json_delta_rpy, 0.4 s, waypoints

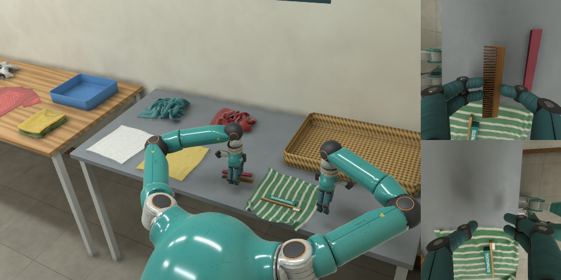R 487 -195 82, 1 0 -100, -100 0 -1, 45, tips 0 -32 146, 12 30 147, -12 30 147. L 519 181 44, 1 1 -100, 99 15 1, 24, tips 0 23 130, 12 -19 130, -12 -19 130. Base. Camera -627 -489 1153, 68 47 -56, 50 -86 -10

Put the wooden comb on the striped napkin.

{"right": {"position": {"x": 0.0, "y": 0.1, "z": 0.1}, "thumb": {"thumb_x": 0.0, "thumb_y": -0.2, "thumb_z": 0.0}, "index": {"index_x": 0.0, "index_y": 0.2, "index_z": 0.0}, "middle": {"middle_x": 0.0, "middle_y": -0.6, "middle_z": 0.0}}, "left": {"position": {"x": -15.9, "y": -143.9, "z": 3.3}, "rotation": {"roll": 0.2, "pitch": -3.2, "yaw": -6.1}, "grip": 0.08, "thumb": {"thumb_x": 0.0, "thumb_y": -3.8, "thumb_z": -1.7}, "index": {"index_x": 0.0, "index_y": 2.7, "index_z": -0.9}, "middle": {"middle_x": 0.0, "middle_y": 2.6, "middle_z": -0.9}}}
